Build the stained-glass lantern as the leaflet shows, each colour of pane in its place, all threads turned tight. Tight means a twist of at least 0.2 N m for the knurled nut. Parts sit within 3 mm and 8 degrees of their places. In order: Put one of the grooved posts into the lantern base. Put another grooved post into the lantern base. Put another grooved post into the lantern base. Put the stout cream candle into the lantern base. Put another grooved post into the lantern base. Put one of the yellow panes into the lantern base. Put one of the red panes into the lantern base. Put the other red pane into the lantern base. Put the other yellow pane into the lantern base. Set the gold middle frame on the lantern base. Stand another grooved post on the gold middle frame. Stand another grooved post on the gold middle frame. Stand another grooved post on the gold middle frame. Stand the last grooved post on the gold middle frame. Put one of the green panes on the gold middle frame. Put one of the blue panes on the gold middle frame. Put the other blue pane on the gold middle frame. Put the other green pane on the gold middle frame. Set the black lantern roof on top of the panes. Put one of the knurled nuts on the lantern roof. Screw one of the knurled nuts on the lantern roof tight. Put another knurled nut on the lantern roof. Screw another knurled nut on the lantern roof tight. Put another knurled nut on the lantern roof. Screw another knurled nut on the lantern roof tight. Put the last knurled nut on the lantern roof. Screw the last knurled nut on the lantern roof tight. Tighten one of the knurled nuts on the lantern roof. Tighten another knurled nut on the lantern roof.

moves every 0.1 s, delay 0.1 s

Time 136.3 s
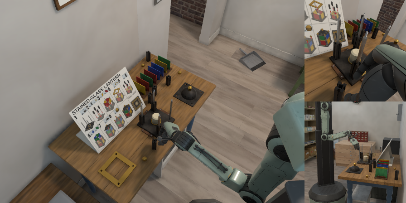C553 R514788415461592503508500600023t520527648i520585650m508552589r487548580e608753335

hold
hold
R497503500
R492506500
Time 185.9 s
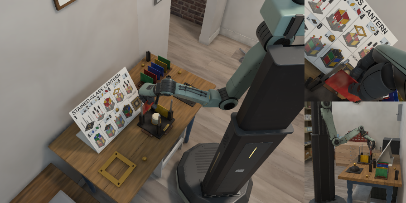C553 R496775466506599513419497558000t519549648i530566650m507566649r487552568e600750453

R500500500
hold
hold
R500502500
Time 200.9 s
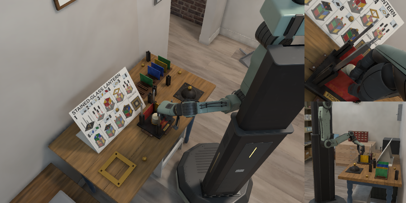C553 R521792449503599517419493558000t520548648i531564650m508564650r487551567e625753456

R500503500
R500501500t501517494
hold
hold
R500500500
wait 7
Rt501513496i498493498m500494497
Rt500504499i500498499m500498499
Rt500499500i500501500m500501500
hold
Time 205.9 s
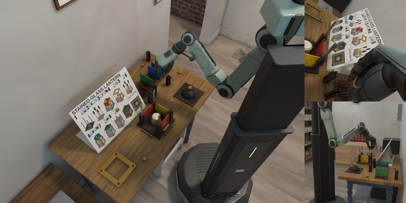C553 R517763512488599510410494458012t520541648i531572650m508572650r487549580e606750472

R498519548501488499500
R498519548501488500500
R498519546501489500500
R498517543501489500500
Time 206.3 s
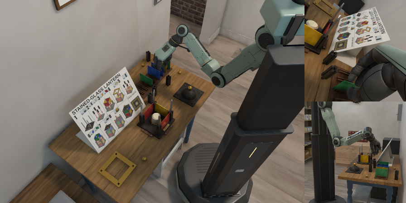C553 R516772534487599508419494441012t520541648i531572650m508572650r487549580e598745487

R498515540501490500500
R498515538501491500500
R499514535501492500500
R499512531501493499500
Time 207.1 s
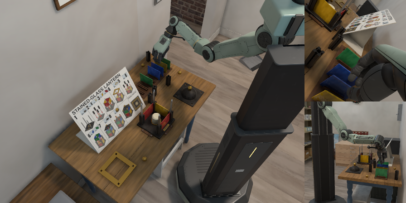C553 R515784564486599505438495422012t520541648i531572650m508572650r487549580e586725515

R500506517501496500500
R500505512501498500500
R500503506500499500500
hold
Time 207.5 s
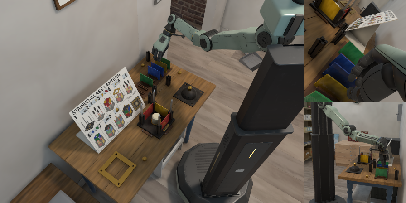C553 R514787570486599504442495419012t520541648i531572650m508572650r487549580e581713525

hold
hold
hold
R502504499
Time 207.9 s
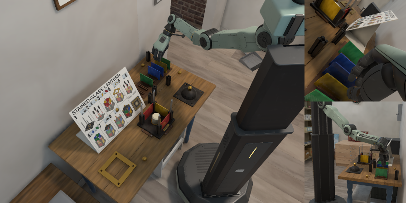C553 R514787570486599504442495419012t520541648i531572650m508572650r487549580e581712526

R504509497
R506515496501499500500
R506518496
R504516497
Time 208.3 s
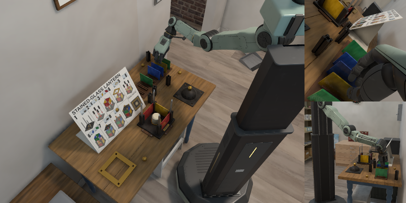C553 R516792569486599505443495418012t520541648i531572650m508572650r487549580e582714525

R501511499
R500505500
hold
hold
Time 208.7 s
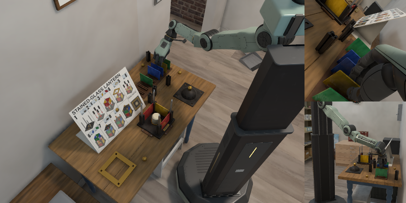C553 R517796569486599505443495418012t520541648i531572650m508572650r487549580e582713525

Rt500501501i500498500m500498500
Rt500504501i500495500m500495500
Rt500505500i500495500m500495500
Rt500506500i500494500m500495500
Rt500505500i500494500m500495500
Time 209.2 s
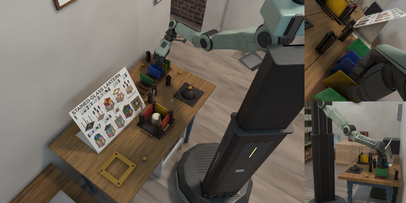C553 R517796569486599505443496418005t520544649i531568650m508567650r487549580e582713525

Rt500503500m500498500
Rt501507497i499497498m500497498r500500499
Rt501515494i498495497m499494496r500500496
Rt502520492i498492496m499492495
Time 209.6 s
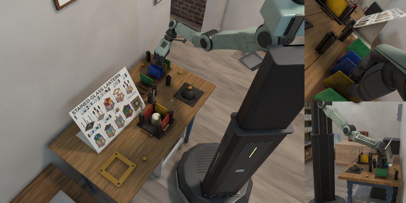C553 R517796569486599505443496418000t520546649i531564650m508565650r487549580e582713525

Rt502518493r500500496
Rm500491496r500500497
Rr500500497
Rr500500497
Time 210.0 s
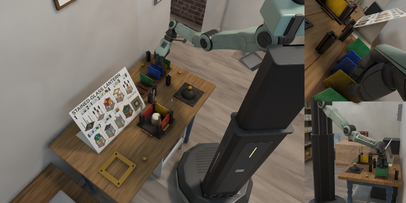C553 R517796569486599505443495418000t520548648i531565650m508565649r487549574e582713525

R500499500i498491497r500501497
R500494500
R500488500r500501497
R500478500
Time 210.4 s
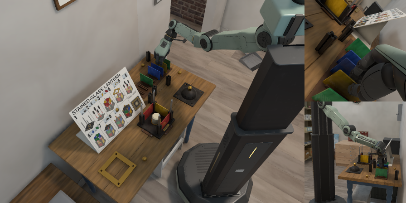C553 R517795569486599505443495418000t520548648i531564650m509564650r487550571e582714525

R500468500
R500458500t502518493r500502499
R500452499
R499448498
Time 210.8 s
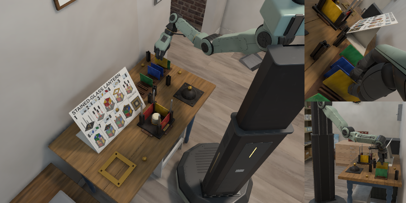C553 R517781569485599505443496418000t520548648i531564650m509564650r487551568e584718521

R497448496
R490451490
R483455483498500500500
R476464475
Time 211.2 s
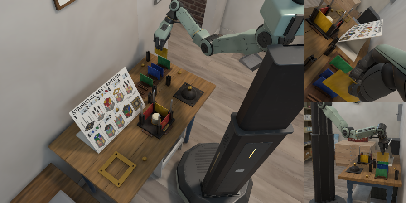C553 R515759566485599505443496418000t520548648i531564650m509564650r487552568e583718521

R471473469
R467482465
R466489462
R468494460
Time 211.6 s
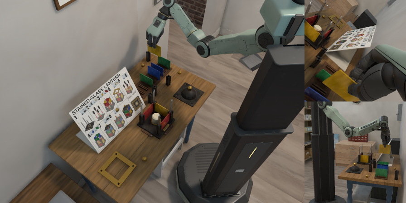C553 R502746553486599504442495418000t520548648i531564650m509564650r487552568e576718516

R470495458
R474496455
R479496452499501500500
R485495451
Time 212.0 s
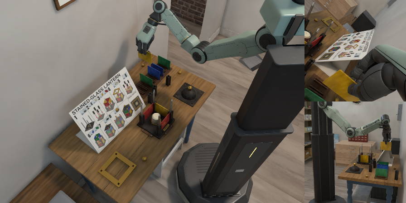C553 R489744534486599504442495418000t520548648i531564650m509564650r487552568e569721507

R490495449
R496496448
R501496448
R507496449
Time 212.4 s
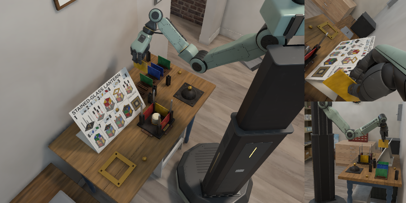C553 R484742512486599504442495419000t520548648i531564650m509564650r487552568e568727495

R511496450
R515497451
R518497451
R518498451
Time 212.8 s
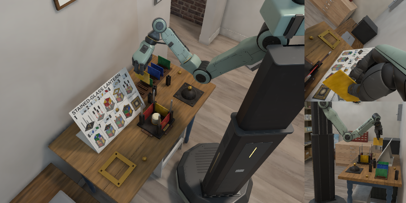C553 R489740489486599504441495419000t520548648i531564650m509564650r487552568e572735483

R518499451499500500500
R517505452
R517512453
R515523458
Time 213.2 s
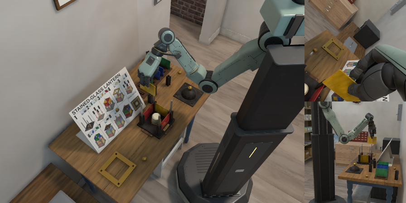C553 R497740467485599504441494419000t520548648i531564650m509564650r487552568e580742472

R513533466
R509541476
R506544486
R503540493498500501500
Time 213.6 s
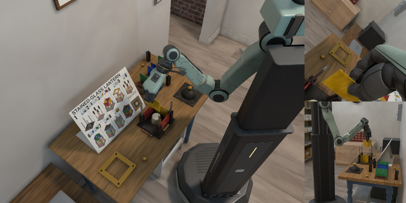C553 R503754451486599504441495419000t520548648i531564650m509564650r487552568e593748463

R501533498
R500522500
R501513501
R500505501
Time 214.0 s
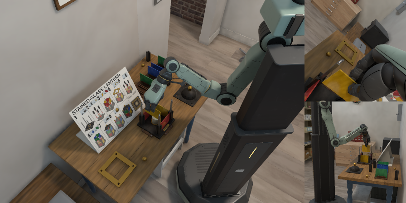C553 R503768449485599502441493419000t520548648i531564650m509564650r487552568e601751461

R500501500
hold
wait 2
R499500498
R498500496
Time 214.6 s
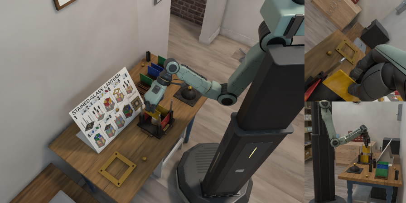C553 R503770450485599502441493419000t520548648i531564650m509564650r487552568e602751461

R497501496500499501500
R497501496
R497501495
R497501495
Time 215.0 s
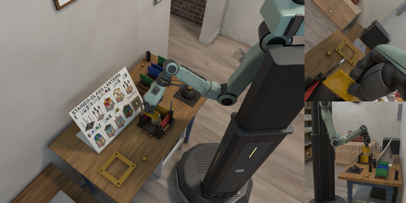C553 R502770448484599502442492419000t520548648i531564650m509564650r487552568e602751460

R497501496500499501500
R497501496
R498502497
R499504499
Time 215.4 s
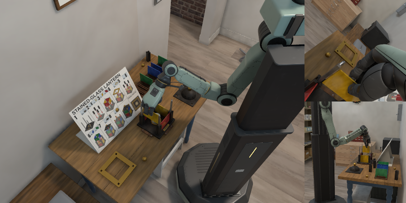C553 R501771446483599502443492418000t520548648i531564650m509564650r487552568e601751460

R500505499
R500505499
R500505500
R501505500
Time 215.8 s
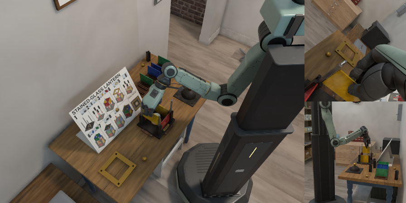C553 R500773445483599502443492418000t520548648i531564650m509564650r487552568e602751460

hold
hold
R500504500
R500510500
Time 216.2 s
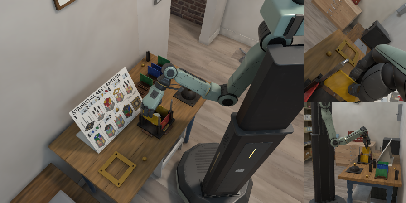C553 R500774445483599502443492418000t520548648i531564650m509564650r487552568e602751459

R500517500
R500522500t503517493
R501524500
R501524500
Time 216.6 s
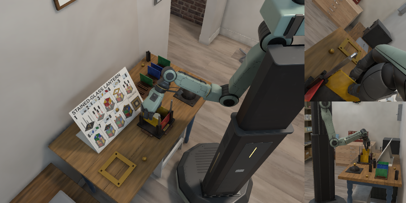C553 R500782445484599502443492418000t520548648i531564650m509564650r487552568e604751459

R501522500
R501518500
R501513500
R501508500
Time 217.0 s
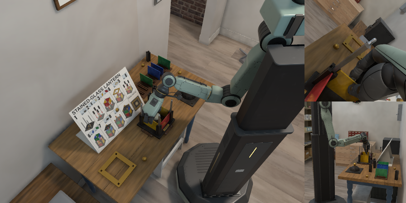C553 R500791445483599502443492418000t520547648i531564650m509564650r487552568e607752459

R500503500
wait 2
Rt501509497i499496498m499496498
Rt500501500i500499500m500499500
Rt500499500i500501500m500501500
hold
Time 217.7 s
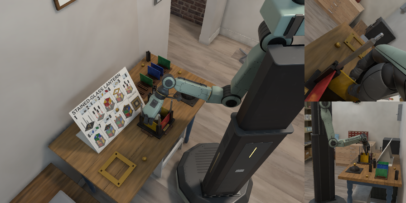C553 R500794445483599502443492418000t520546648i531565650m509565650r487552568e607752459

Rt500500499i500501500m500501500
Rt500499500i500501500m500501500
Rt500495500i500506500m500505500r500500501
Rt500493501i500508500m500508500r500498505
R500500500t500495500i500506500m500506500r500497508
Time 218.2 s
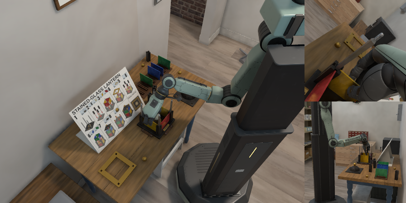C553 R500794445483599502443492418008t520542648i531569650m509569650r487552569e607752459

Rt500498500r500497508
Rm499500500r500499506
hold
Rr500500502
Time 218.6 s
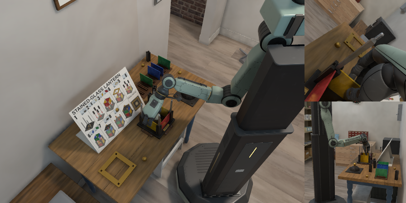C553 R500794445483599502443492418015t520539648i531573650m508573650r487548578e607752459

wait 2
R500495500
R500489500
R500483500
R501480500
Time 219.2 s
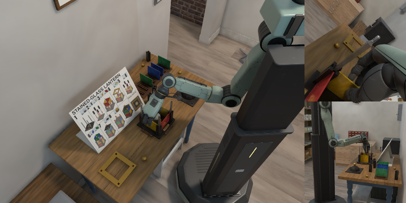C553 R500791445483599502443492418015t520539648i531573650m508573650r487548579e607752459

R500483500
R500489500500500499500
R500495500
hold
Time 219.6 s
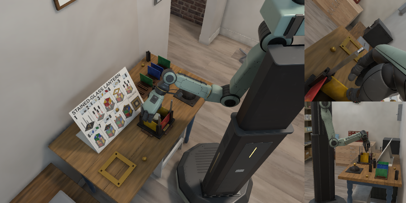C553 R501784445483599502443492418015t520539648i531573650m508573650r487548579e605751459

hold
Rt500499501i500503501
Rt500488503i499515503m499492493
Rt499471503i495533503m499479471
Rt500458499i492541498m500482454
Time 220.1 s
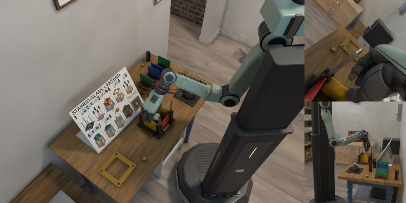C553 R501784445484599502443492418021t519535650i531579652m508571648r487548579e605751459

Rt501465497i493533495m501492456
Rt501476496i494519495m501499475
Rm500499490
Rm500500494
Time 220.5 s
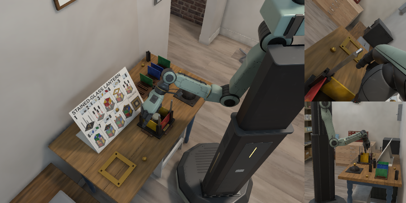C553 R500784445484599502443492418078t520491649i522623649m508553595r487548579e605751459

Ri499500500
hold
hold
hold
hold
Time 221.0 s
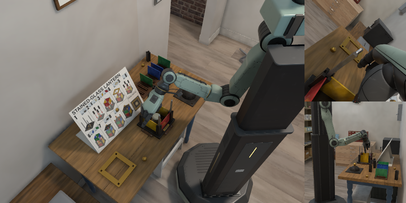C553 R500784445484599502443492418083t520487647i520625648m508553589r487548579e605751459

R500498500t500506501i500493501
R500496500t500510501i500489501
R500494500t500512501i500488501
R500491500t499511500i499490500
R500487500t499510500i499490500
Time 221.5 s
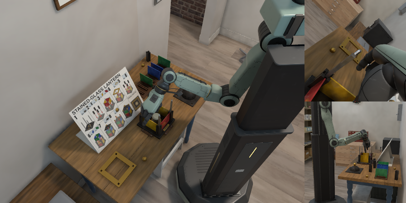C553 R500782445484599502443492418067t520497649i520614650m508553589r487548579e605751459

R500485500t500510500i500490498
R500482500t500509497i500490492
R500479500t500510490i501490487
R500476500t501511484i502491484
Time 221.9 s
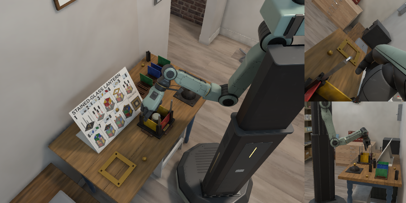C553 R500776445484599502443492418047t520510648i519599646m508553589r487548579e603751459

R500474500t502509484i502492489
R500474500i501496495
R500475500t501505496i500497499
R499474500t500502498i500499499
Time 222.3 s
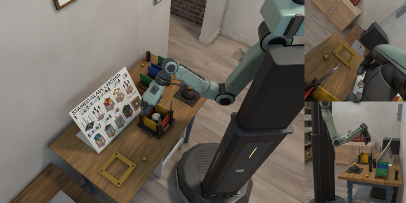C553 R501764445483599502443492418029t522522630i522588631m508553589r487548579e598750460

R499474500t501505498i501496498m500500497r500500498
R500474500t500499500i500499500m501500500r500500501
R500474500t500500501m500500501r500500501
R500476500t500504500i500497500m500500499r500500499
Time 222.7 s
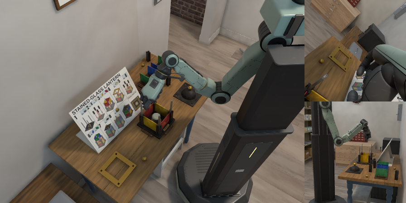C553 R500753445483599502443492418023t522526628i523585629m508553588r487548579e592748461

R500477499t500501500i500501500m500500501r499500500
R500479499i500501500m500500501r500500501
R500482500r500500501
R500485500
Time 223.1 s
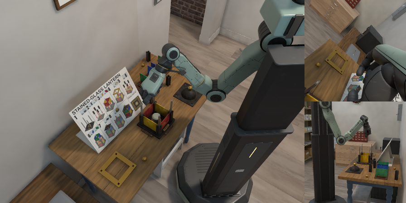C553 R500742445484599502443492418023t522527629i522586630m508552589r486548580e586745462

R500487500
R500489500
R500491500
R500495500
